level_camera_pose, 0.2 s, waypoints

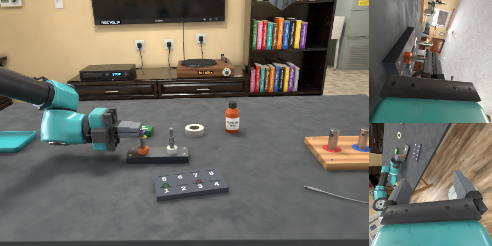R 91 10 124, 10 74 67, 63 47 -62, 94. L -127 280 656, 100 1 -7, 1 -100 -1, 0. Camera 1155, -1 38 93, 100 3 0
R523503281510574567563547438094 L468570414600501493501400499000

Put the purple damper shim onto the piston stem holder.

hold
